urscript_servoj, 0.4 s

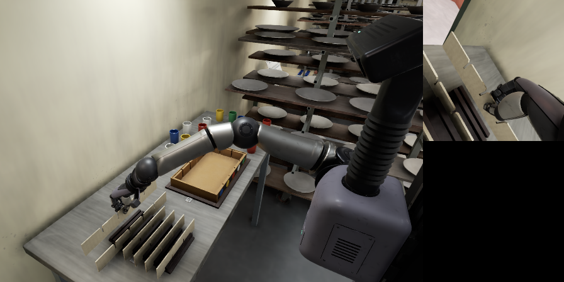R joints 107 -6 44 54 -74 -37 48, 648 99 88, 0 0 -100, 97 23 0, 0, tips 13 36 103, 18 49 105, 3 46 103, -11 45 101. Torso joints 770. Base. Camera 150 493 696, 38 -77 -50, -89 -46 4
servoj([1.8676, -0.1103, 0.7677, 0.9393, -1.2913, -0.6429, 0.8445])
rq_move(255)
set_thumb([0.013, 0.036, 0.103])
set_index([0.018, 0.049, 0.105])
set_middle([0.003, 0.046, 0.103])
set_ring([-0.011, 0.045, 0.101])
set_torso([0.770])
set_base([0.000, 0.000, 0.0000])

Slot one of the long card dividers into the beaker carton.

servoj([2.0376, 0.1233, 0.7344, 1.2661, -1.3640, -0.5820, 0.8937])
set_thumb([0.014, 0.043, 0.101])
set_index([0.017, 0.046, 0.104])
set_middle([0.003, 0.043, 0.102])
set_ring([-0.010, 0.046, 0.101])
set_base([0.000, 0.000, -0.0001])
